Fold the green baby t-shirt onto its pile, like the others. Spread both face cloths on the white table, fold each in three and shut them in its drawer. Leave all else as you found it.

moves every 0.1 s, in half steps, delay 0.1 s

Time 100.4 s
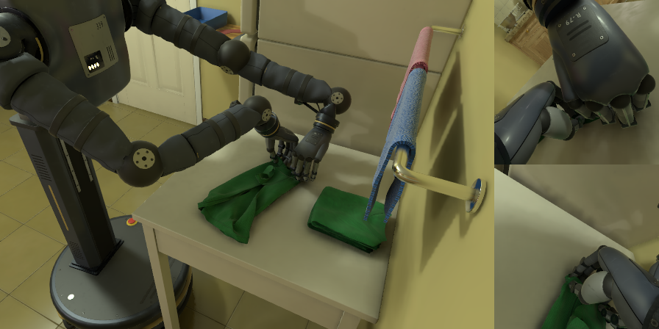C538 R527653452504600492573503569000t515542622i521557625m504555625r488551622l473553609e449609386 L542653436498600498563503577000t516457622i521442625m504442625r488446622l473444610e493590486

R500506498498500500500 L502506502
R500498498t502511496i500490497 L502500500
R500490498 L500492500
R500482498500498498500t501512495 L500484500502500498500
R498474498r500499500l500499500 L498476498
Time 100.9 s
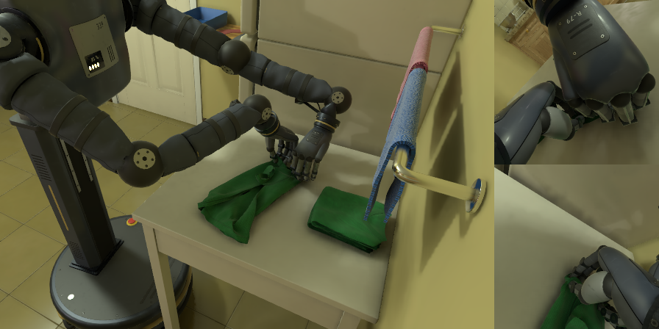C538 R527652452504600491572503569000t516542623i521556626m505555625r488551622l473553609e449609385 L542652436498600498563503577000t516457622i521442625m504442625r488446622l473444610e493592488

R496468498500498498500i499490496m500496498 L496470498502498498500
R494466498500498498500 L496468496
R496466496500498498500 L498468498
R496466496500498498500 L498466496502500498500
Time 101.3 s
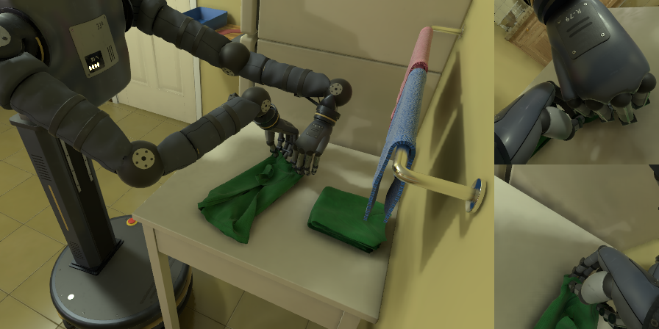C538 R526646451506599491571502570000t515542623i521556625m504554625r488550622l473552609e450607383 L542646436499600500562501578000t516457622i521442625m504443625r488446622l473444610e493593491

R494466494502498498500 L496464494500498500500
R492464492502498498500 L494464494
R490464492502498498500 L492466494498498502500
R490466494502498498500 L492468494
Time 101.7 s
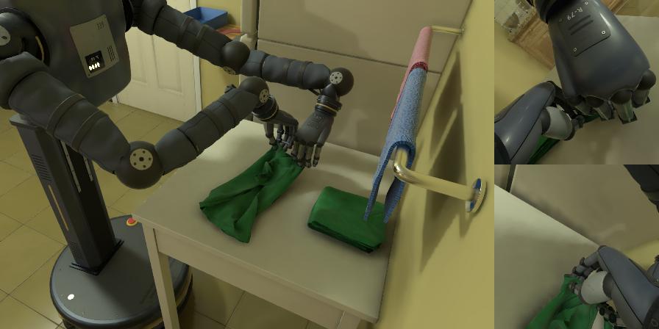C538 R525637450508599493570500571000t515542623i521556625m504554625r488550622l473552609e450605380 L541637434499600499562501579000t516457622i521442625m504443624r488446622l473444610e494593494

R490470492 L492468494498498500500
R490470492502498500500 L490468492498496500500
R490472492 L490474492
R490476492500498498500 L492476492498498502500e504492508
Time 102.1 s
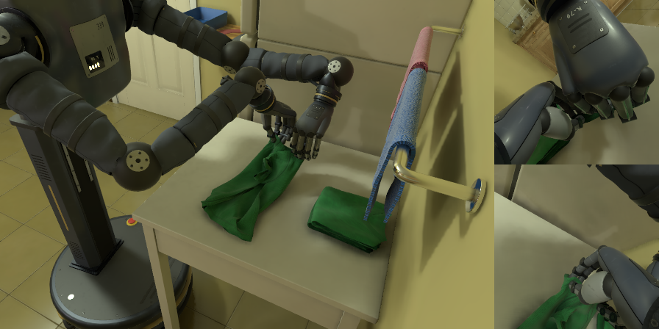C538 R522630448509599494569498572000t515542623i521556625m504554625r488550622l473552609e450604377 L539631433499600498560502580000t516457622i521442625m504443624r488446622l473444610e494594496

R490480492500498498500 L492480494e508490510
R492484494 L494484496e506492508
R496492496 L496490496e502496504
hold
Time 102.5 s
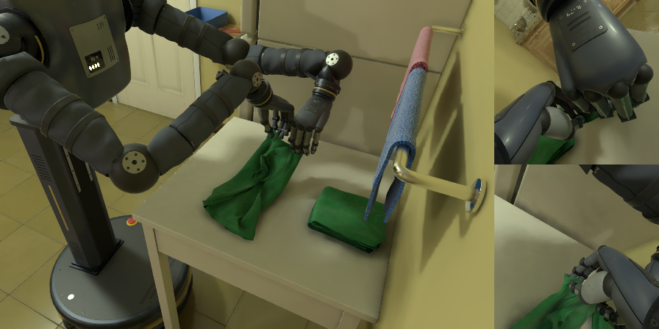C538 R521626447510599494569497573000t515542623i521556625m504554625r488550622l473552609e450603375 L537626432498600498559503580000t516457622i521442625m504443624r488446622l473444610e495592497

hold
hold
hold
hold
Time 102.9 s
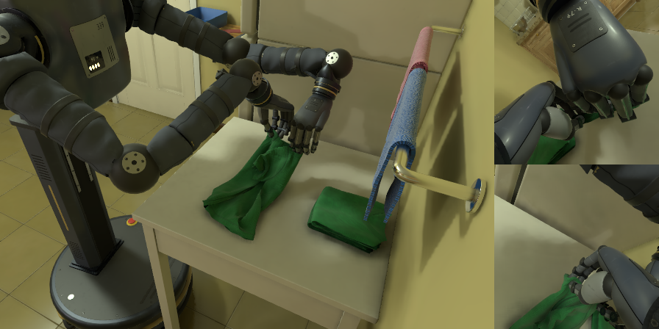C538 R521626447510599494569498573000t515542623i521556625m504554625r488550622l473552609e450603375 L537626432498600497559503580000t516457622i521442625m504443624r488446622l473444610e495592497

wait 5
R494488496502498498500 L496490496498498502500
R490478492504496498500 L494480492e502492506
R488474488504496498500 L492474492496498502500e506486512
R488472488504496496500 L492472490496496502500e504490510
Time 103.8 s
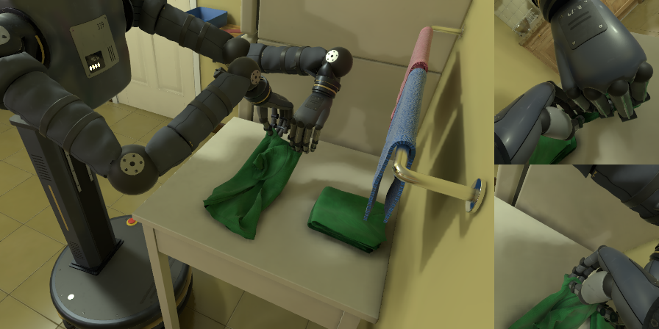C538 R520624446511599496568496574000t515542623i521556625m504554625r488550622l473552609e449603373 L536624431497600497559504581000t516457622i521442625m504443624r488446622l473444610e495591498

R486470486504496496500 L490470488494496504500
R484468484506496498500 L488466486494496504500
R484464482506496498500 L488464486494496504500
R482462482506494496500 L488462484494496504500
